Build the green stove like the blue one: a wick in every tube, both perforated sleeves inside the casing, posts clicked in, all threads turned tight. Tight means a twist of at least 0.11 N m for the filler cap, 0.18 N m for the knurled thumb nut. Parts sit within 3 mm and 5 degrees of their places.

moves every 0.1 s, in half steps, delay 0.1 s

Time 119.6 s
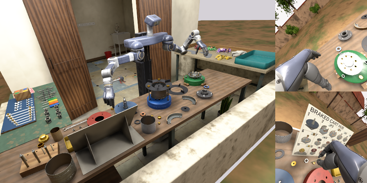C527 R450643488500600500509500400000t515538624i516555626m506544566r490541559l479540554e443594591 L668617672500600500449500586096t515512623i521394624m504394625r487393622l472396602e639622746

B510552500
B510548499
B508544500
L496498499 B507539500
B506534500
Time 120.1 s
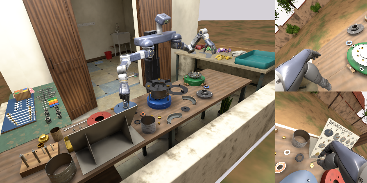C527 R473643499500600500509500400000t515538624i516555626m506544566r490541559l479540554e467594602 L691618683500600500449500586096t515512623i521394624m504394625r487393622l472396602e663622757

B506529500
B504523500
B503517500
B502511500
B501505500
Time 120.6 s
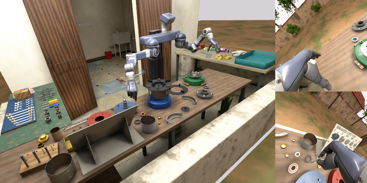C527 R484643504500600500509500400000t515538624i516555626m506544566r490541559l479540554e477594607 L702618688500600500450500586096t515512623i521394624m504394625r487393622l472396602e674621762

hold
hold
hold
hold
hold
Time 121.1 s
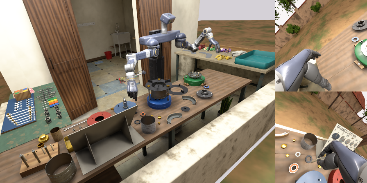C527 R484643504500600500509500400000t515538624i516555626m506544566r490541559l479540554e477594607 L702617688500600500450500586096t515512623i521394624m504394625r487393622l472396602e674621762

hold
Re502522499 Le499500502
Re506538493
Re510546494
Re512542493
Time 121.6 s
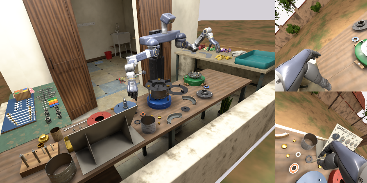C527 R484643504500600500509500400000t515538624i516555626m506544566r490541559l479540554e479601607 L702617688500600500450500586096t515512623i521394624m504394625r487393622l472396602e674621762

Re517544492
Re519540491
Re522538489
Re524536488
Re526534486
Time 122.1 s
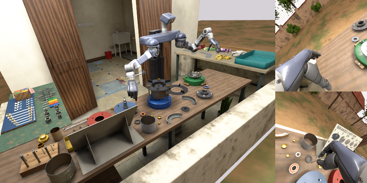C527 R484643504500600500509500400000t515538624i516555626m506544566r490541559l479540554e484612604 L702617688500600500450500586096t515512623i521394624m504394625r487393622l472396602e674621762

Re529530485
Re531526484
R499498502e533524484
Re536522483
Re538520483
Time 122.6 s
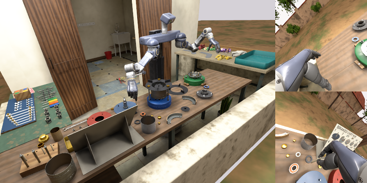C527 R484643504500600500509500400000t515538624i516555626m506544566r490541559l479540554e492619600 L702617688500600500450500586096t515512623i521394624m504394625r487393622l472396602e674621762

Re538516483
Rt502506498r499501499e538512483
Re538508481
Re540506482
Re540504482
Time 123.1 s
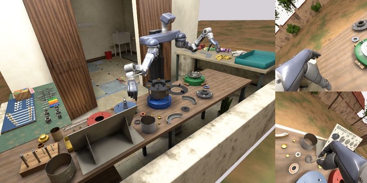C527 R484643504500600500509500400000t516538624i516555626m506544566r490542559l479540554e502623596 L702617688500600500450500586096t515512623i521394624m504394625r487393622l472396602e674621762

Re540500482
Re540496482
Re538492483
Rt500505499i501495498e538490483
Rr500500501e538486483
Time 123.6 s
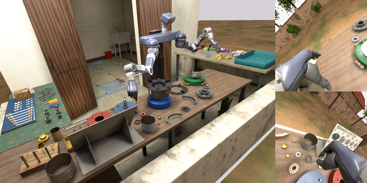C527 R484643504500600500509500400000t517537624i516555626m506544566r490542559l479540554e513622591 L702617688500600500450500586096t515512623i521394624m504394625r487393622l472396602e674621762

Rm500500501e537484485
Re538478483
R501494504500502500500e537480485
R513474514499510502500e542494490
R525448523499522502500
